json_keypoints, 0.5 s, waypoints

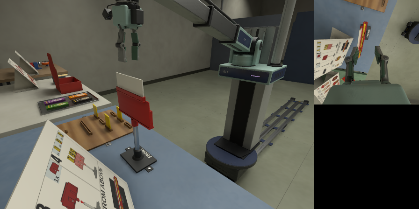R 1022 74 363, 4 -5 -100, -96 -27 -2, 45. Camera 1286 540 419, -57 -72 -39, -78 63 -3
{"arm": {"points": [1017.2, 79.7, 483.1, 1053.3, 82.4, 364.1, 990.4, 64.9, 362.5]}}

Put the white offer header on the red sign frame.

{"arm": {"points": [919.0, -4.8, 485.0, 964.6, 15.4, 368.8, 918.5, -49.5, 366.7]}}
